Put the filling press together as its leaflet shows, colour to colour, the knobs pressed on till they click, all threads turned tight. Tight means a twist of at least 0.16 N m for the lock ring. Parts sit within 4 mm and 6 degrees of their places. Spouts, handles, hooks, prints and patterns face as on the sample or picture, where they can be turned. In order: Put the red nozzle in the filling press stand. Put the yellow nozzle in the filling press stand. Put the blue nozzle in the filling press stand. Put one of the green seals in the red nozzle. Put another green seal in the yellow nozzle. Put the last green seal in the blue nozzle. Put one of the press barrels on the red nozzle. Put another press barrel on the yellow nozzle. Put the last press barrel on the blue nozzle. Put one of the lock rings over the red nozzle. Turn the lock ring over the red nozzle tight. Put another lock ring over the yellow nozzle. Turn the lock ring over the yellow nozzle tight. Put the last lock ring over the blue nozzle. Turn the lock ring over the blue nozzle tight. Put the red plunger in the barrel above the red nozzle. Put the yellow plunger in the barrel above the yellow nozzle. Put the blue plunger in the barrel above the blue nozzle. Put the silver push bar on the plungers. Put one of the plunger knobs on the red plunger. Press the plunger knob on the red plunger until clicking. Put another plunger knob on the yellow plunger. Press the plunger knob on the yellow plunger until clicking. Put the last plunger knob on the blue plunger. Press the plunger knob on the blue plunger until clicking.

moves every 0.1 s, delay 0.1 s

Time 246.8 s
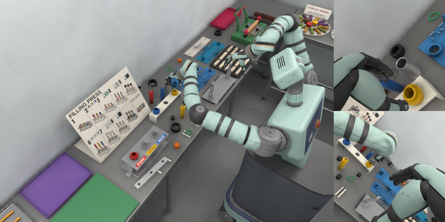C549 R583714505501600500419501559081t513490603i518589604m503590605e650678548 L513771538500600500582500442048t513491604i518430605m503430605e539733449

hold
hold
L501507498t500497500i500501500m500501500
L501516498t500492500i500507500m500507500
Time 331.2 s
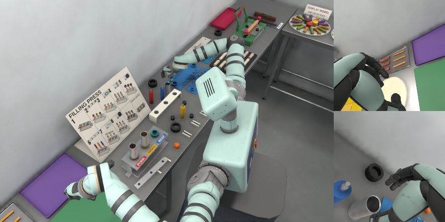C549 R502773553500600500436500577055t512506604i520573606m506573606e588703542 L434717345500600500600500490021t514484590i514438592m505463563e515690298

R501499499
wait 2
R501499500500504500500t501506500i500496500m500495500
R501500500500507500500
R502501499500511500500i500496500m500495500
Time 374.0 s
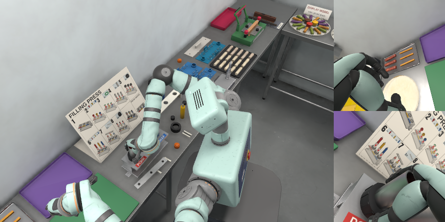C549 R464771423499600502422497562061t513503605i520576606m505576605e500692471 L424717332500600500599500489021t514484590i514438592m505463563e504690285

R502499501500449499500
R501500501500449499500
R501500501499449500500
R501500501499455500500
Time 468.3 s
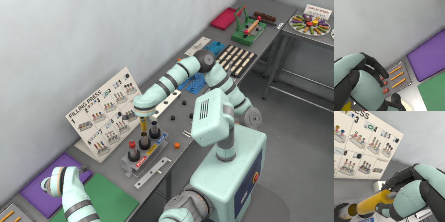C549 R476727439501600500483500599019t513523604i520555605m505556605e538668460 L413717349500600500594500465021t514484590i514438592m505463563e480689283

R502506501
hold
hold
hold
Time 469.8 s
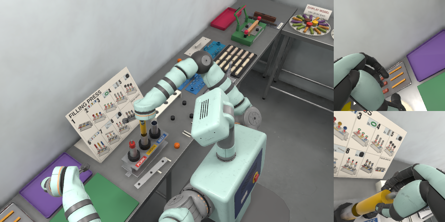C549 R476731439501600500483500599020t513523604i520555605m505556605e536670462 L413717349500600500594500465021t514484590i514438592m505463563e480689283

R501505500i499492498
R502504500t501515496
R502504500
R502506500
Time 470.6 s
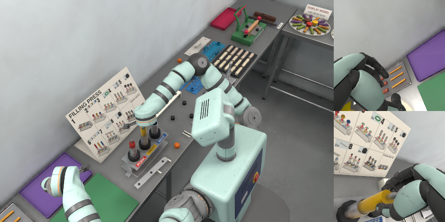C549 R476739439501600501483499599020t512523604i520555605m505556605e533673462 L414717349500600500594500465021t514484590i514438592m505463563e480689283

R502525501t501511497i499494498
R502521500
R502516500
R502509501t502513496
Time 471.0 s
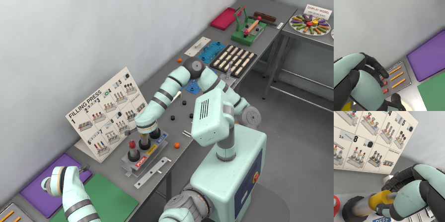C549 R476750439501600501483499599020t512523604i519555605m505556605e529679463 L413717349500600500594500465021t514484590i514438592m505463563e480689283

Rt502515496i499492498m500494498
Rm500493498
Rt502515496
Rt501512497i499494498m500495498
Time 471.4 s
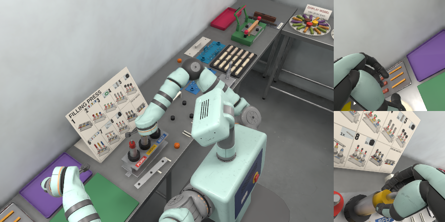C549 R476752439501600501483499599020t512523604i520555605m505556605e529680464 L414717349500600500594500465021t514484590i514438592m505463563e480689283

R501500500500502500500t500504499i500498499m500498499
R501499500500504500500t500499500i500501500m500501500
Rt500499500i500501500m500501500
R502498500t500498500i500502500m500502500
R502489500t500498500i500503500m500502500
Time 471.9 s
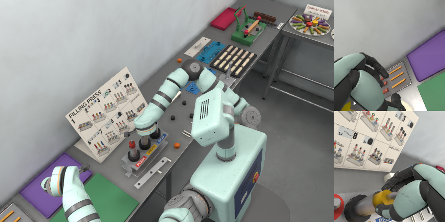C549 R476752439501600501487499599023t512522604i520556605m506557605e528680463 L413717349500600500594500465021t514484590i514438592m505463563e480689283

R502479502t501494500i500507500m500506500
R504471509t501489500i500511500m500511500
R506469520t501489500i500510500m500510500e518488512
R508481535i500507500
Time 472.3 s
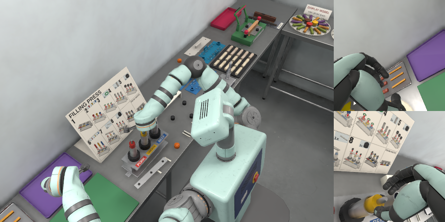C549 R476744441501600501487499599035t512516604i520563605m506564605e532676463 L413717349500600500594500465021t514484590i514438592m505463563e480689283

R510497547
R511507552500499500500
R511510552
R512511551
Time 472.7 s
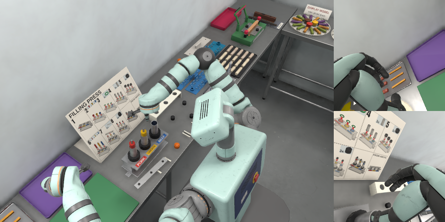C549 R480741459501600501486499599049t513509604i520570605m506570605e542675476 L413717349500600500594500465021t514484590i514438592m505463563e480689283

R512511551
R512511551500500501500
R512512552
R511511552500499500500
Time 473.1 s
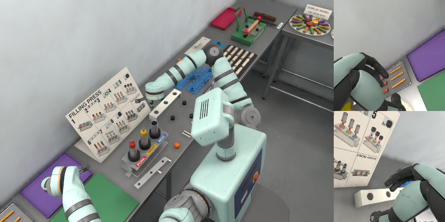C549 R484747482500600500486500599049t513509604i520570605m506570605e553680488 L413717349500600500594500465021t514484590i514438592m505463563e480689283

R511511551
R512511551
R512511551
R511511551501499501500
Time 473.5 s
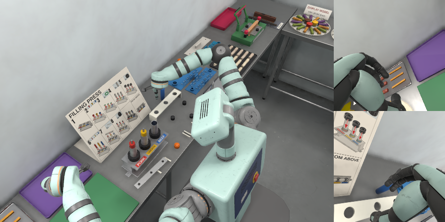C549 R488753505500600500485500599049t513509604i520570605m506570605e563686496 L413717349500600500594500465021t514484590i514438592m505463563e480689283

R511511550
R511511547
R509511542500500500500
R507511534
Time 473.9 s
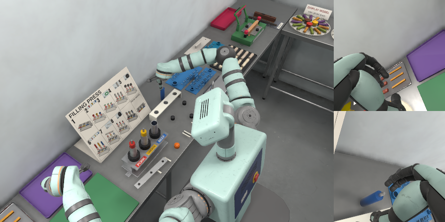C549 R493758527500600500484500599049t513509604i520570605m506570605e569692501 L414717349500600500594500465021t514484590i514438592m505463563e480689283

R506511525
R504512514
R502511504501499501500
R501506500
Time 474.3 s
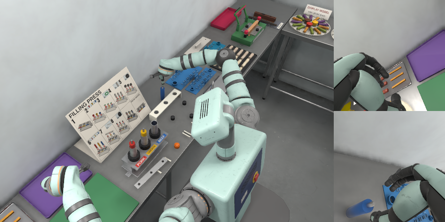C549 R495764539500600500484500599049t513509604i520570605m506570605e570697503 L414717349500600500594500465021t514484590i514438592m505463563e480689283

R501501499500500500500
hold
hold
hold
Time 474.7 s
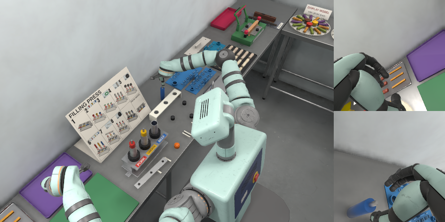C549 R495766539500600500483500599049t513509604i520570605m506570605e570698504 L414717349500600500594500465021t514484590i514438592m505463563e480689283

hold
R501498499
R500498499
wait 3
R502509499t500507500i500494500m500495500
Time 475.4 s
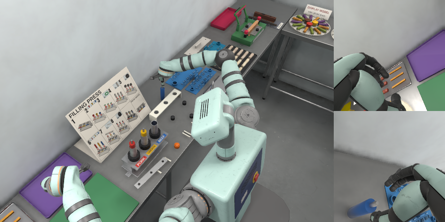C549 R495766539500600500483500599049t513509604i520570605m506570605e570698504 L413717349500600500594500465021t514484590i514438592m505463563e480689283

R503519499t500513500i500488500m500489500
R503524500t500513500i500488500m500488500
R502523500t500505500i500495500m500494500
R501517499t500504499i500498499m500498499
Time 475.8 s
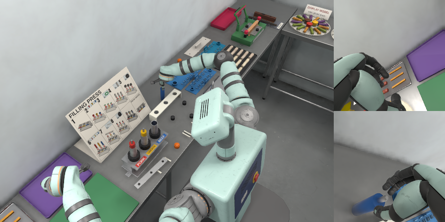C549 R495775539500600500483500599027t513520604i520559605m506559605e569701505 L414717349500600500594500465021t514484590i514438592m505463563e480689283

R501510499t500499500i500498500m500498500
Rt500502500i500496500m500496500
Rt500502501
Rt500503500i499500500m500499500
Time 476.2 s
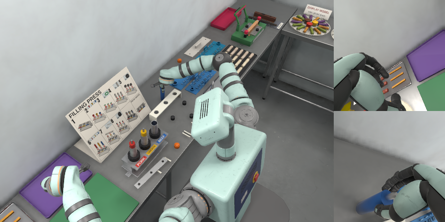C549 R495779538500600500483500599023t513521604i520556605m506557605e567703505 L414717349500600500594500465021t514484590i514438592m505463563e480689283

R502499500t501509498i499498499m500497499
R502497500t501516495i499494498m499494497
R501489500m499493497
R501478499t501516495i499491498m500491497
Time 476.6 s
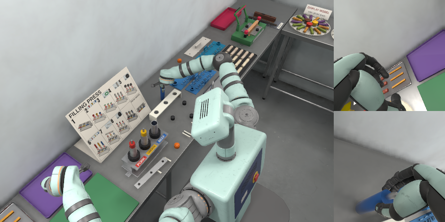C549 R496778539500600500483500599020t513524604i519556605m505556605e568703505 L413717349500600500594500465021t514484590i514438592m505463563e480689283

R501466494m500491497
R500459486
R498460473
R497465461
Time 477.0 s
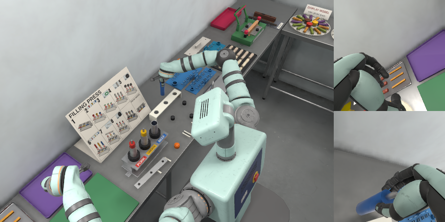C549 R495764534500600500483500599020t513524604i519555605m505556605e570697504 L414717349500600500594500465021t514484590i514438592m505463563e480689283

R496471454
R496475451
R496476450
R496477449
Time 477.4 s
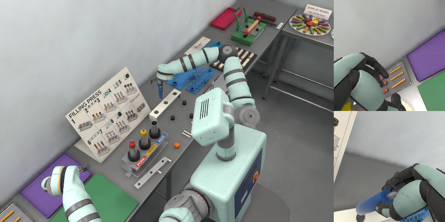C549 R493752514500600500483500599020t513523604i519555605m505556605e570688500 L413717349500600500594500465021t514484590i514438592m505463563e480689283

R496477449
R496477449
R496477450
R496477450
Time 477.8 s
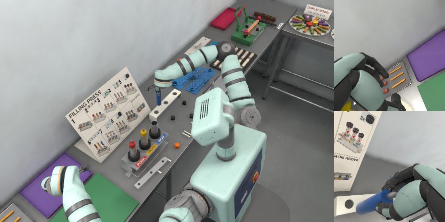C549 R491742492500600501483499599020t513523604i519555605m505556605e565680494 L413717349500600500594500465021t514484590i514438592m505463563e480689283

R496477450
R496477450
R496479453
R497482458
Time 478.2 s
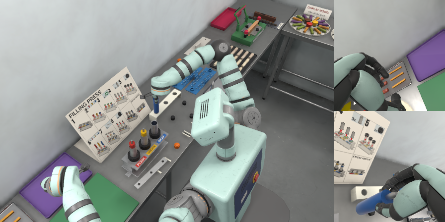C549 R489732470500600500483500599020t513523604i519555605m505556605e558672484 L413717349500600500594500465021t514484590i514438592m505463563e480689283

R498486464
R498492471
R500501484
R501508494
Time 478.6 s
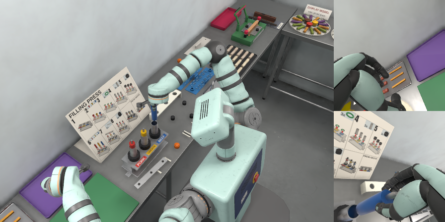C549 R487728456500600500483500599020t513523604i519555605m505556605e551668475 L413717349500600500594500465021t514484590i514438592m505463563e480689283

hold
R502501501
Rt500515495m500492497
hold
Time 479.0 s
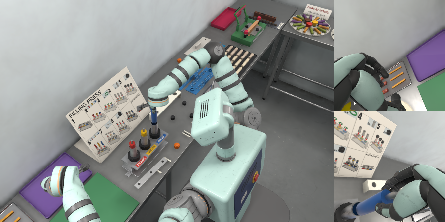C549 R487731455500600500483500599020t513523604i519555605m505556605e550668475 L413717349500600500594500465021t514484590i514438592m505463563e480689283

R501499500
R501502500501501501500
R501506500
R501506501501500501500
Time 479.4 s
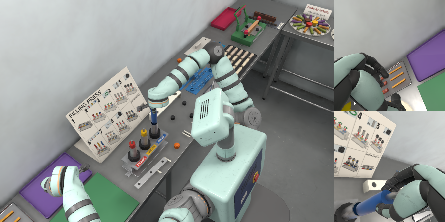C549 R487732455500600501484499599020t512523604i519555605m505556605e549669475 L413717349500600500594500465021t514484590i514438592m505463563e480689283

R501505501
R501505500
R502505500
R502506500
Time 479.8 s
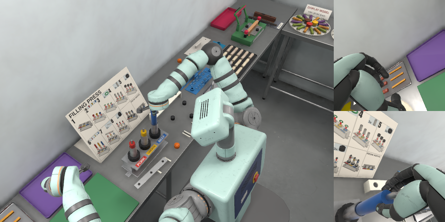C549 R487735455499600502484498599020t512523604i519555605m505556605e548670475 L413717349500600500594500465021t514484590i514438592m505463563e480689283

R501509500
R501516500
R502522500
R502526500
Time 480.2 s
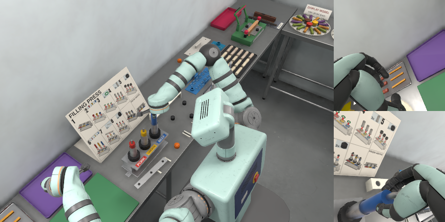C549 R487740455499600502484498599019t512523604i519555605m505556605e546672476 L414717349500600500594500465021t514484590i514438592m505463563e480689283

R501526500
R502522500
R502516500
R502508500
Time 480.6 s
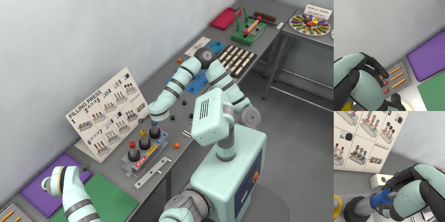C549 R487751455499600502484498599019t512523604i519555605m505556605e542677478 L413717349500600500594500465021t514484590i514438592m505463563e480690283

hold
hold
hold
R501500501500502500500t502512497i500494498m500494498
R501499501500504500500t501504499i500498499m500498499
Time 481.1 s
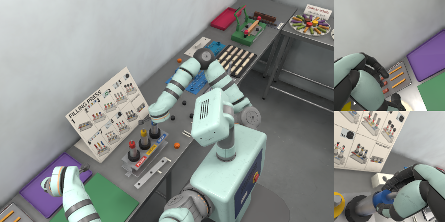C549 R487752455499600502484498599019t512523604i519555605m505556605e541678478 L414717349500600500594500465021t514484590i514438592m505463563e480689283

Rt500499500i500501500m500501500
R502497500t500499500i499501500m500501500
R502489500500499500500t500498500i499502500m500502500
R502478500500497500500t500498500i500503500m500502500
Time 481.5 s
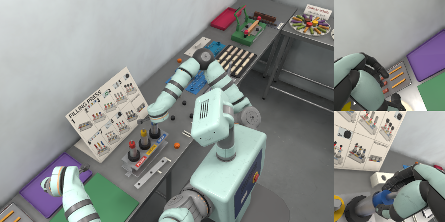C549 R487751455499600502487498599023t511522604i520556605m506558605e541678477 L413717349500600500594500465021t514484590i514438592m505463563e480689283

R502465498500495500500t500494500i500506500m500505500
R503460493500493499500t501494500i500506500m500506500
R504479478500488499500i500505500
R505503464501485499500
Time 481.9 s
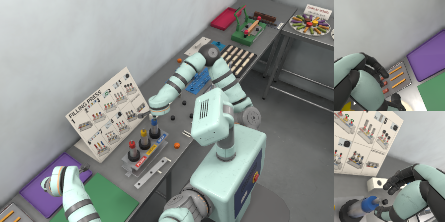C549 R487739454500600502480498598033t512517604i519562605m506562605e547671476 L414717349500600500594500465021t514484590i514438592m505463563e480689283

R505522459501485499500
R505531459500487499500
R506534459500488499500e468519484
R507536460500487499500
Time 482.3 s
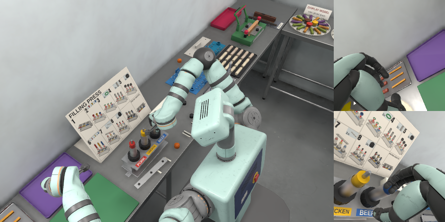C549 R489746437501600503459497591037t512515604i519564605m506565605e539673469 L413717349500600500594500465021t514484590i514438592m505463563e480690283

R507538462499487499500
R506540466499488499500
R504541475500487499500
R503541485500487499500
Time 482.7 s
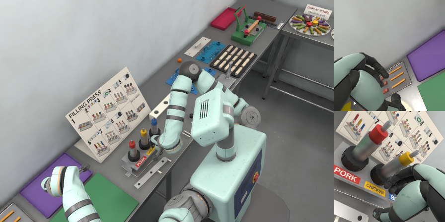C549 R491763420502600504442498582037t512515604i519564605m506565605e525682459 L414717349500600500594500465021t514484590i514438592m505463563e480689283

R502536493500489500500
R502529498500491500500
R502522500500494500500
R502515501500496500500
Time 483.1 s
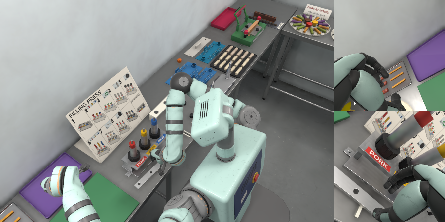C549 R492780416502600505429498571037t512515604i519564605m506565605e518692455 L413717349500600500594500465021t514484590i514438592m505463563e480690283

R501507500
hold
hold
hold
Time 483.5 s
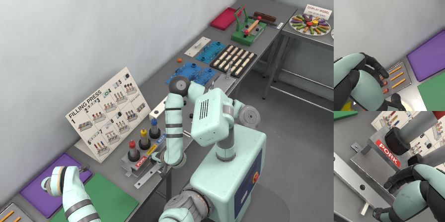C549 R492785416502600505427498568037t512515604i519564605m506565605e516695454 L413717349500600500594500465021t514484590i514438592m505463563e480689283

hold
R499507504
R497517507501501499500
R496520508e494520502
R496519507
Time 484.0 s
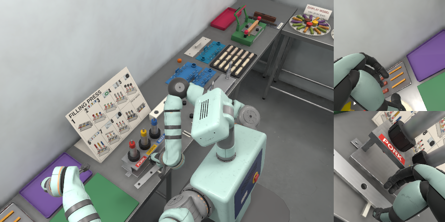C549 R491789417503600506427498569036t512515604i519564605m506563605e515698454 L414717349500600500594500465021t514484590i514438592m505463563e480690283

R498514505500500499500
R501507502
R502503501
hold
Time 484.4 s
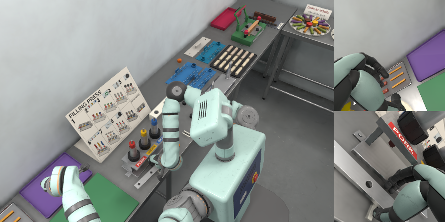C549 R490795419504600507427499569037t512515604i519564605m506565605e514703455 L413717349500600500594500465021t514484590i514438592m505463563e480690283

hold
R501499500t500499501
Rt500502500i501498500m500498500
Rt501505500i501496500m500495500
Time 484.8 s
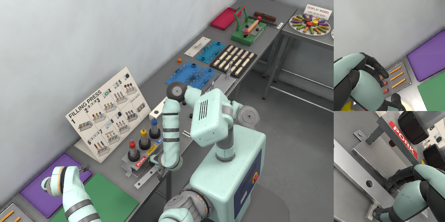C549 R490795419504600506427499569037t512515604i519564605m506565605e514704455 L413717349500600500594500465021t514484590i514438592m505463563e480690283

Rt501505500
Ri500496500m500495500
Rt500504500i500496500m500496500
Rt500504500i500496500
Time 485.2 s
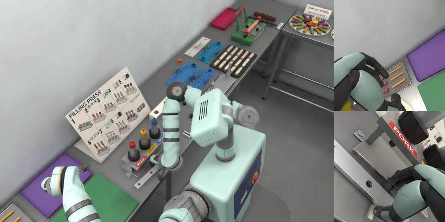C549 R490795419504600506427499569028t513518604i520560605m506559605e514703455 L414717349500600500594500465021t514484590i514438592m505463563e480690283

Rt500502500i499500500m500499500
Rt501508499i499498500m500497499
Rt501514497i499495499m499494498
Rt502516496i499494499m499493498
Rt501516496i499492498m500491497
Rm500491497
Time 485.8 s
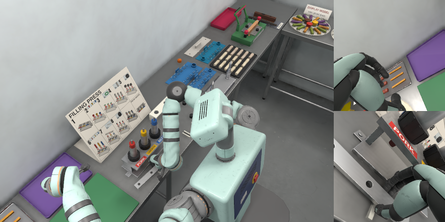C549 R490795419504600506427499569024t513521604i520558605m505557605e514704455 L414717349500600500594500465021t514484590i514438592m505463563e480690283

hold
hold
R506492497
R511484493
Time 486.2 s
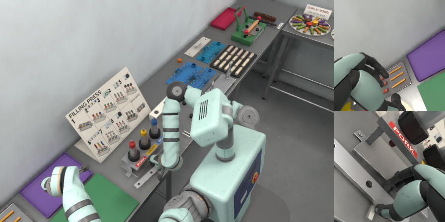C549 R490795419504600506427499569023t513521604i519557605m505557605e514703455 L413717349500600500594500465021t514484590i514438592m505463563e480690283

R516475490500499501500
R519467488
R515459490499498501500
R510453494t501514496i500496499
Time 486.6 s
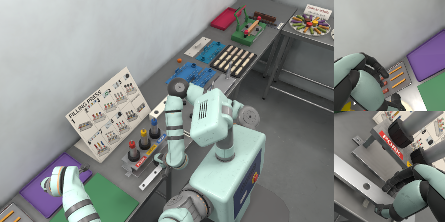C549 R496785415503600506427498568022t513522604i519555605m505557605e516696453 L413717349500600500594500465021t514484590i514438592m505463563e480690283

R505449499499498500500t500512497i500499500m500493498
R501448502499497501500t500508498m500493498e524471517
R497450509499497501500t499506498m500494498
R493453517499498501500t498504499i500502500m500494498
